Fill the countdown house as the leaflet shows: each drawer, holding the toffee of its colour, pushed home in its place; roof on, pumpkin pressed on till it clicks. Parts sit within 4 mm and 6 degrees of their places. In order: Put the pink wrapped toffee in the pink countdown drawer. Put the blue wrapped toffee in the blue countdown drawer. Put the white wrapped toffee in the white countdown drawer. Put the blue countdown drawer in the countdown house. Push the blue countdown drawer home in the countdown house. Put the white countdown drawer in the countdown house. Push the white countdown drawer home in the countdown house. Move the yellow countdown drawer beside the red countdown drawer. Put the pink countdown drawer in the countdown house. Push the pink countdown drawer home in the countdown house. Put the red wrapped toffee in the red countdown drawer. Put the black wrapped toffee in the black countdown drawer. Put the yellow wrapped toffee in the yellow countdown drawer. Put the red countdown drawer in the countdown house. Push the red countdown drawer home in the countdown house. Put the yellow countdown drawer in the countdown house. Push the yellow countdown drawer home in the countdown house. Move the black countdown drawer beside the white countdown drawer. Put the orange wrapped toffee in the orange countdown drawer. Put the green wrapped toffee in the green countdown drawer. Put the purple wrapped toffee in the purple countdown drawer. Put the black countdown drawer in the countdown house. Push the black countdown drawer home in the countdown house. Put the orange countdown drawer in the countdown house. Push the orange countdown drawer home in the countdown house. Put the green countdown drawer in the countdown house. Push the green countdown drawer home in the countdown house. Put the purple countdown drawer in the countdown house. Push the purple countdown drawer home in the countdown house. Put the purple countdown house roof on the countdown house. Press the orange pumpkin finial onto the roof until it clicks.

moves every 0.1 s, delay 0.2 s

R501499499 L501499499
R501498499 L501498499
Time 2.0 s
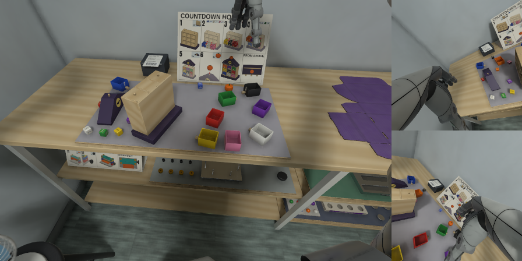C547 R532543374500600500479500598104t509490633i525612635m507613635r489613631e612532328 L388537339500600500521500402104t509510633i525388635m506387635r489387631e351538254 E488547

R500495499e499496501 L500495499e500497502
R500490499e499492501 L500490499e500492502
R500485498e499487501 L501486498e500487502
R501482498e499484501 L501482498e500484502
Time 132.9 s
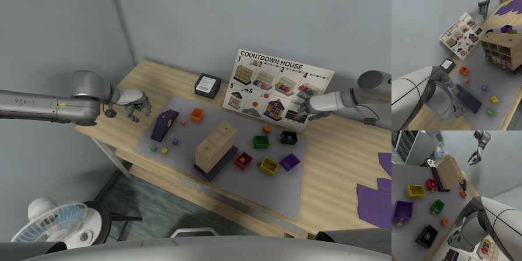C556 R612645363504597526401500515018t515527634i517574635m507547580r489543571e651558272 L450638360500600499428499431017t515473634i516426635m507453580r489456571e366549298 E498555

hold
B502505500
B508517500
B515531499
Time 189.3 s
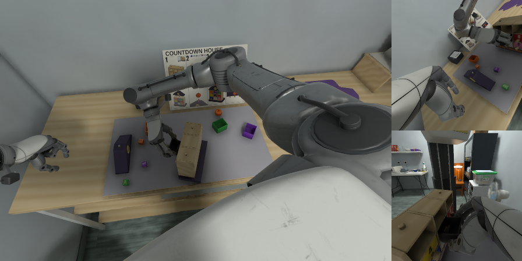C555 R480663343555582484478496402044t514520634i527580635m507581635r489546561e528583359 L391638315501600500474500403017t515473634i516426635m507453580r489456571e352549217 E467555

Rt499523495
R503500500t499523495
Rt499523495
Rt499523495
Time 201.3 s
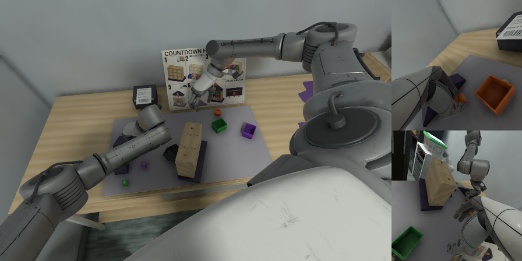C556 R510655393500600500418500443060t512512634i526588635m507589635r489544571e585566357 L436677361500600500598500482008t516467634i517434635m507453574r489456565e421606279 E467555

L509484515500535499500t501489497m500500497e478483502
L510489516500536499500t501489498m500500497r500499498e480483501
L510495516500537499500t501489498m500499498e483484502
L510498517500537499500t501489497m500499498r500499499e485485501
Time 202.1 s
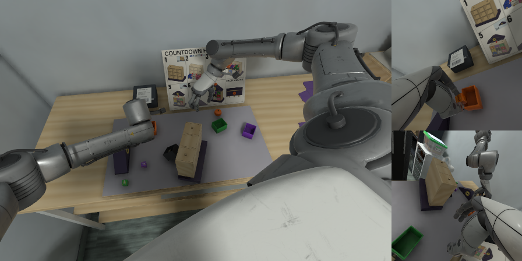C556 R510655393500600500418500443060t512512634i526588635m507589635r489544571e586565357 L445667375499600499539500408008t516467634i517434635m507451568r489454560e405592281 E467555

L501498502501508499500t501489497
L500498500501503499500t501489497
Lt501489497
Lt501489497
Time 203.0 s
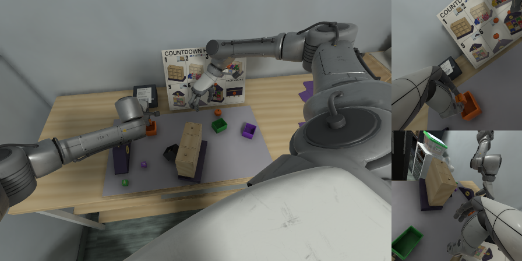C556 R510655393500600500418500443060t512512634i526588635m507589635r489544571e586565357 L447667379500600501513501401008t516467634i517434635m507451567r489454560e403589282 E467555

L499514499500499501500t500490497
L499517499500499501500t500492498i501508498
L500514498500499501500t500497499i500503499
L499508498t500501500i500499500
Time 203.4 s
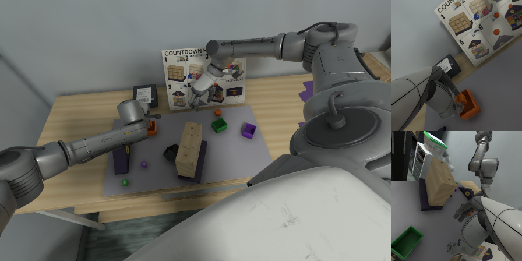C556 R510655393500600500418500443060t512512634i526588635m507589635r489544571e586565357 L447672379499600500514500401008t516467634i517434635m507452567r489454560e405591282 E467555

hold
Lt500501500i500499500
Lt500501500i500499500
Lt500503500i500497500
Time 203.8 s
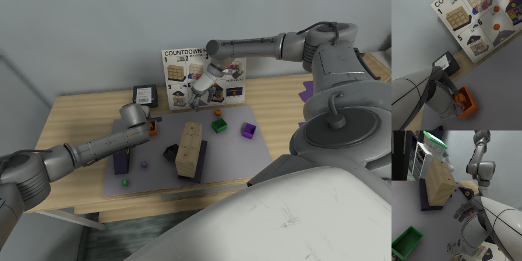C556 R510655393500600500418500443060t512512634i526588635m507589635r489544571e586565357 L446675379499600500515500401011t515469634i517432636m507452567r489454560e407594281 E467555

hold
Li500497500m500500502r500501503
Lm500501505r500501504
hold
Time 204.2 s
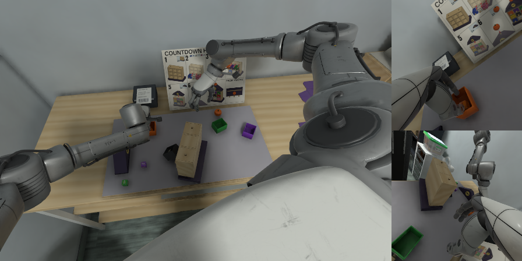C556 R510655393500600500418500443060t512512634i526588635m507589635r489544571e586565357 L446675379499600500515500401014t515471634i517430636m507452567r489454560e407594281 E467555

Lm500500502
Rt500498501i499504501m499495498 Lm500500501
Rt498491502i496512502m498481489
Rt497483500i494519500m498465470
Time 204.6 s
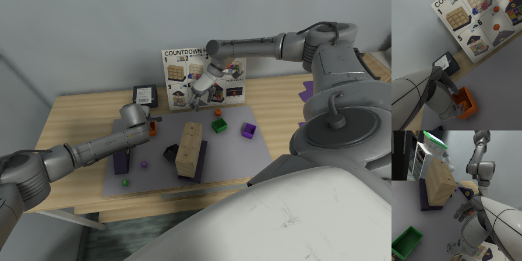C556 R510655393500600500418500443060t512512634i526588635m507589635r489544571e586565357 L446675379499600500515500401015t515471634i517428635m507452572r489455564e407594281 E467555

Rt497481499i493517499m500465457
Rt498486498i496512498m499478461 Li499499500
Ri496507498m501492475
Ri497502499
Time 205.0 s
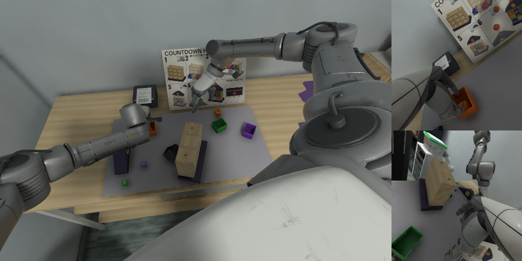C556 R510655393500600500418500443069t509494634i521608636m505551598r489544571e586565357 L446675379499600500515500401015t515471634i517428635m507453572r489455564e407594281 E467555

Rm501500495
R499498498500499500500t500502500i498498500 Lt500502500i500497500r500501501
R495498493500498500500t501506501i499495501 L500494498m500501503r500501504
R489497487500496500500t502509501i500493500 L498488498i500496500m499502504r500501505e497491504
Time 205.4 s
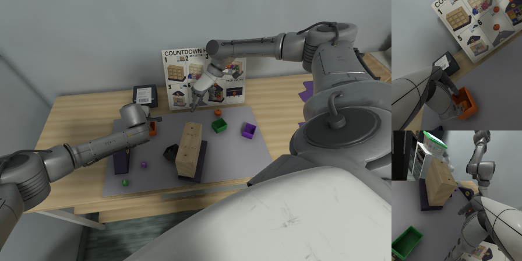C556 R510655393500600500418500443073t509490633i517610635m507547581r489544571e586565357 L446675379499600500515500401015t515471634i516428635m507453572r489455564e407594281 E467555

R480494478500493500500t502510500i500493499 L492482494i500499500m499502504r500501505e488486501
R472493471500490500500t502510500 L483478488m500501503
R466495465500488500500t502510500i500494499 L470481480i500501500m500500502r500500502
R464498462500487500500t502510500i500493500 L459486473499500499500m500499502r500500501
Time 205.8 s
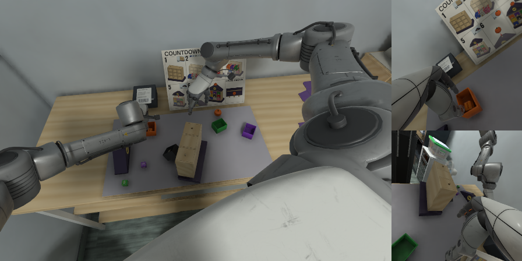C556 R503654387500600500423500436056t510501634i516599636m507547580r489544571e584566357 L444670378498600500515501401017t515473634i516425635m507455576r489456570e403591281 E467555

R465502463500487500500t502511500i500490500e474508508 L453489469e458488472
R466506464500488500500t502511500i500489500 L451490468m500499502e459486470
R466508464500488500500t502510500i500489500 L451491467e462485468
R465509463500487500500t502509500i500489500 L451491467m500499502e465484466
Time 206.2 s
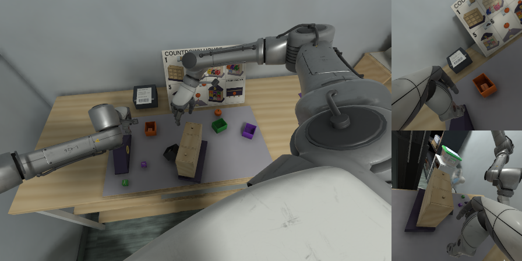C556 R489654371500600500437500422039t512513634i516590635m507547580r489544571e576568360 L426664367499600500515500401017t515473634i516425635m507454578r489457571e387586271 E467555

R465509463500487500500t501507500i500495500 L450490467e468484465
R465509463500487500500t501505500i500495500 L450490467e471483464
R465509463500488500500t499498500i500496500 L450491467500500499500e474481465
R466509464500488500500t500506499i501488498m500500498r500500498 L450491467
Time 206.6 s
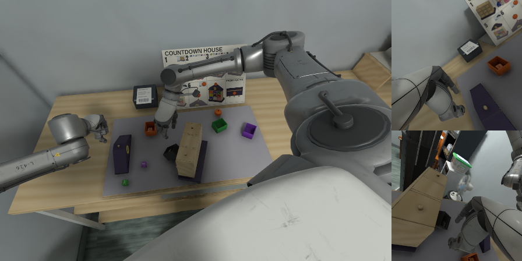C556 R473658356501600500454500411023t514524634i516579635m507547580r489544571e562573363 L405660353499600500515500401018t515473634i516425635m507453580r489457571e371579256 E467555

R466509463500487501500t500500501i500498500m499500500r500499500 L453491468
R466509464500487501500t500504499i500497499m499500500 L458492472
R466509464501488500500t500499501i499505501m500500501r500500501 L469494480
R466509464501488500500e452511489 L482496487
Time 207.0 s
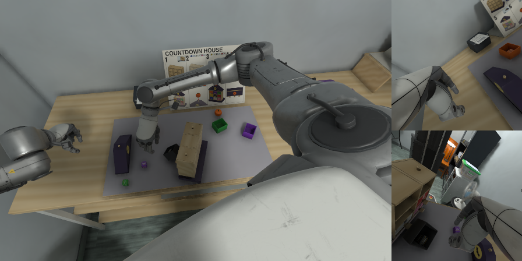C556 R460662342501600500469500405016t515526634i517571635m507547579r489544570e545580362 L386657341500600501515501401018t515473634i516425635m507453580r489457571e360572239 E467555

R466509464500487501500e451510486 L492497493
R467509464500487501500e451511482 L497498497
R469508466500488501500e454509480
R472507469500489501500
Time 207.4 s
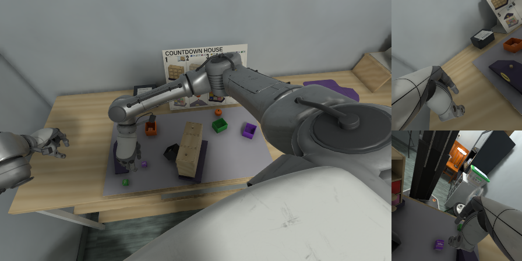C555 R444667327501600500489500401020t514526635i516575635m507547580r489543571e524585357 L376655335500600500515500401018t515473634i516425635m507453580r489457571e357568232 E467555

R480505478500492500500
R488503486501496500500
R495501493501498501500
R499500497500499501500
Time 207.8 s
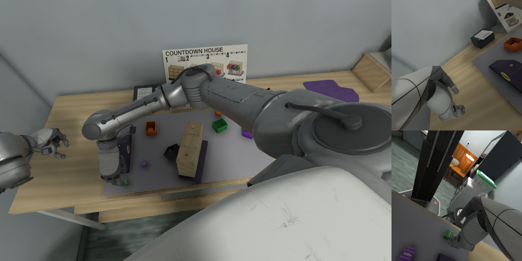C555 R431671314501600500505500400020t514526635i516576635m507547580r489544571e507589349 L376655335500600500515500401018t515473634i516425635m507453580r489457571e357568232 E467555

R501499499
hold
hold
hold
hold
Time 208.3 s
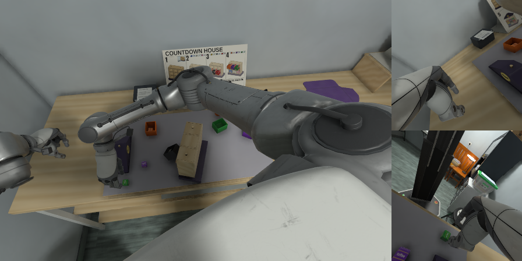C555 R430671312500600500507500400020t514526635i516576635m507547580r489544571e505590348 L376655335500600500515500401018t515473634i516425635m507453580r489457571e357568232 E467555

R503499500 L502499500
R504500501 L503499501
hold
hold
hold
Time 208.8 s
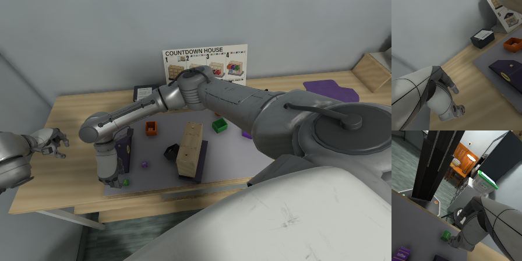C555 R430671312500600500507500400020t514526635i516576635m507547580r489544571e505590348 L377655335500600500515500401018t515473634i516425635m507453580r489457571e357568232 E467555

R502505500500499500500 L502499499
R503512501500498500500
R503519501500498500500
R503522500500498500500t501504500i500498500
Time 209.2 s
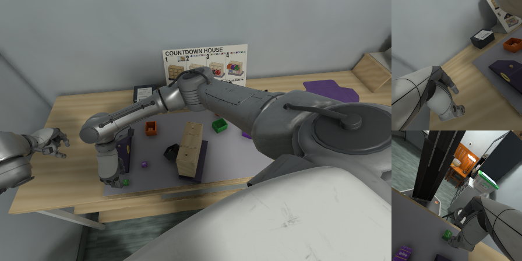C555 R431673313500600500508500400020t514526635i516576635m507547580r489544571e505590348 L377655335500600500515500401018t515473634i516425635m507453580r489457571e357568232 E467555

R502518500t501507500i500495500
R502511499t501507500i500495500
R502504500t501506500i500495500
Rt501505500i500495500
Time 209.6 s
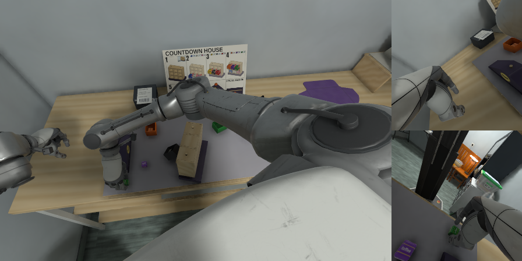C555 R431682313501600499510499400014t515530635i517573636m507547580r489544571e504595344 L377655335500600500515500401018t515473634i516425635m507453580r489457571e357568232 E467555

Rt501505500i500494500
Rt500502499i500498499
Rt501506498i501494498m500500499r500500499
Rt501510497i502490497m500500496r500500497
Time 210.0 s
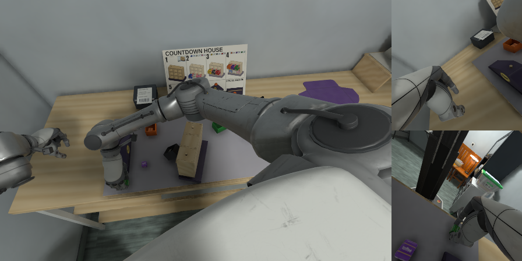C555 R431682313501600500510500400008t516534635i516569636m507547580r489544571e504596343 L377655335500600500515500401018t515473634i516425635m507453580r489457571e357568232 E467555

Rt501512496i502489497
Rt501512497i501489497r500500497
R501498499t501512497i501489497m500500497r500500497
R501494500t501512497m500500497r500500497
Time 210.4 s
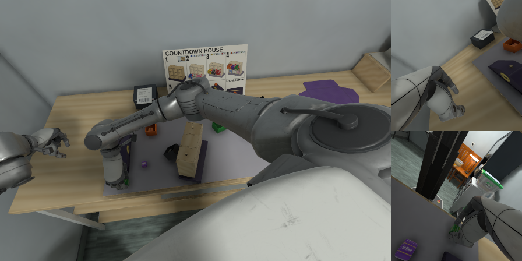C555 R431683313501600500510500400007t516535634i517568635m507547576r489544569e504596343 L377655335500600500515500401018t515473634i516425635m507453580r489457571e357568232 E467555

R502488501t501512497m500500497r500500497
R508480504500502501500t501512497m500500497r500501497e508487513
R515473508500504501500t501511497m500500497r500501497e518483520
R525470516500507500500t501511497m500500497r500501497
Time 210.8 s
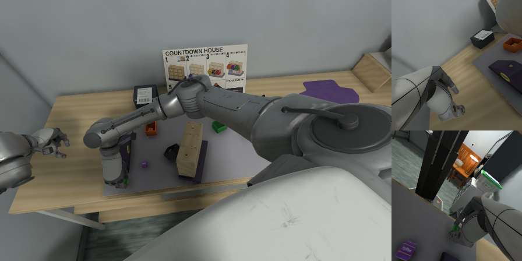C555 R432679314500600500510500400007t516535634i517569635m507547573r489544565e504595344 L377655335500600500515500401018t515473634i516425635m507453580r489457571e357568232 E467555

R534470523500511500500t501511496m500500497r500501497
R540470527499513500500t501511496m500501497
R542471528499513500500t501511497r500501499
R543471528499513499500t501511497r500501499e553477518
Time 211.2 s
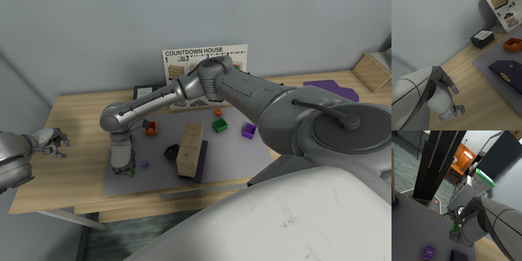C555 R443666321499600501497501400007t516535634i517569635m507547569r489545561e519587355 L377655335500600500515500401018t515473634i516425635m507453580r489457571e357568232 E467555

R543471529499514499500t501511497e553475514
R542472529499514500500t501511497e553477509
R543472529499514500500t501511497e552475505
R543471529499513499500t501511497e551475501
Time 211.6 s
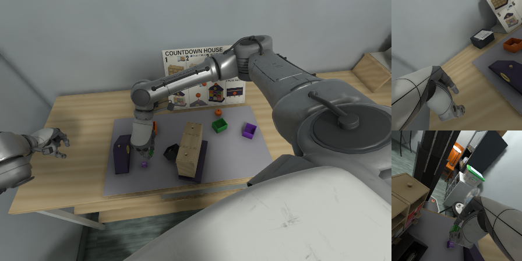C556 R461654334499600501476500403007t516535634i517568635m507548568r489546560e543576363 L377655335500600500515500401018t515473634i516425635m507453580r489457571e357568232 E467555

R542471529500513499500t501511497e549475497
R543475529500514499500t501511497e546475494
R544478529499514499500t501511497
R545484530499514500500t501511497
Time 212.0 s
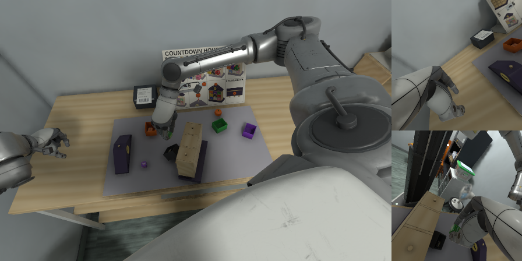C556 R479641347499600501457500410007t516535634i517568635m507548568r489546560e567565364 L376655335500600500515500401018t515473634i516425635m507453580r489457571e357568232 E467555

R545491531500515500500t501511497
R545502531500515499500t501511497
R544513530500514499500t501511497e525494487
R541524528500513500500t500511497e519500489
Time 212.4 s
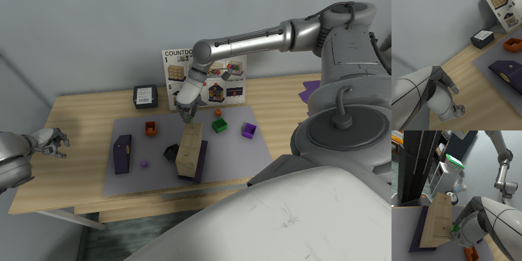C556 R499636361499600500437500422007t516535634i517568635m507548568r489546560e588555358 L376655335500600500515500401018t515473634i516425635m507453580r489457571e356568232 E467555

R537532526500512500500t500511497e514508491
R534537524500511500500t500511497e508513494
R533539522501511499500t500511497
R531539520501510499500t500511497
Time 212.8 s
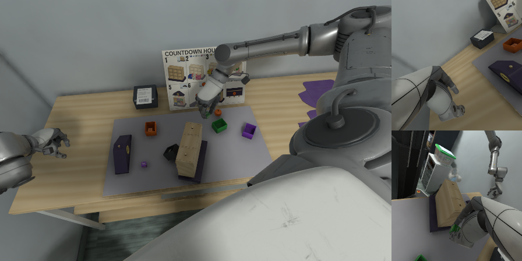C556 R516648373499600499423499436007t516535634i517568635m507548568r489546560e598555352 L376655335500600500515500401018t515473634i516425635m507453580r489457571e356568232 E467555

R528535518501509500500t500511497
R520525512501507500500t500511497
R512515507501504499500t500511497
R506507503t500511497
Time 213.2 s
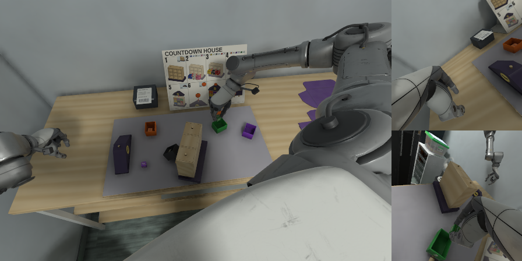C556 R529664382499600499415499448007t516535634i517568635m507548568r489546560e600562349 L376655335500600500515500401018t515473634i516425635m507453580r489457571e356568232 E467555

R501501500501501500500t500511497
R500499499t500511497
Rt500511497
Rt500511497
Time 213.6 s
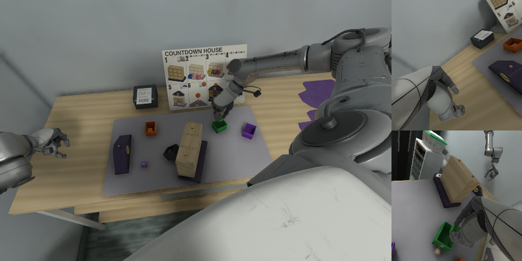C556 R532667384500600500413500450007t516535634i517568635m507548568r489546560e601565349 L376655335500600500515500401018t515473634i516425635m507453580r489457571e357568232 E467555

Rt500511497
Rt500511497
Rt500511497
R499499498t500511497
R498499498t500511497
R498498498t500511497
Rt500511497i502488497
